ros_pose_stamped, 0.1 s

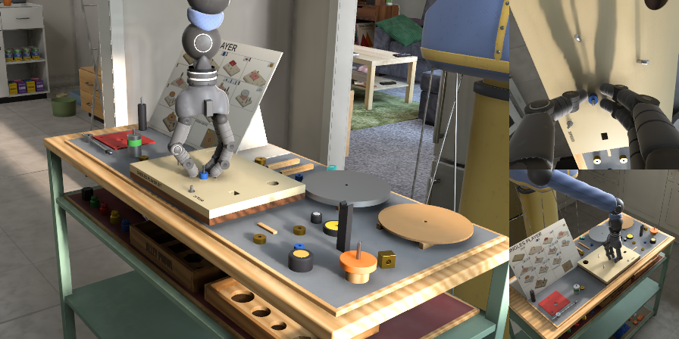R 824 -208 71, 0 1 -100, -96 28 0, 20, tips 0 -23 176, 15 19 177, -15 22 178. Base. Camera 1512 808 500, -60 -73 -33, -78 62 3
pose: {position: {x: 0.8242, y: -0.2084, z: 0.0708}, orientation: {x: -0.600, y: 0.800, z: 0.005, w: 0.003}}
gripper: {position: 0.0202}
thumb: {thumb_x: 0.0000, thumb_y: -0.0226, thumb_z: 0.1759}
index: {index_x: 0.0152, index_y: 0.0186, index_z: 0.1771}
middle: {middle_x: -0.0152, middle_y: 0.0215, middle_z: 0.1779}
base: {forward: 0.0000, left: 0.0000, turn_left: 0.000}

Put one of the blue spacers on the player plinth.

pose: {position: {x: 0.8238, y: -0.2090, z: 0.0690}, orientation: {x: -0.600, y: 0.800, z: 0.005, w: 0.002}}
gripper: {position: 0.0262}
thumb: {thumb_x: 0.0000, thumb_y: -0.0255, thumb_z: 0.1769}
index: {index_x: 0.0152, index_y: 0.0198, index_z: 0.1775}
middle: {middle_x: -0.0152, middle_y: 0.0232, middle_z: 0.1779}
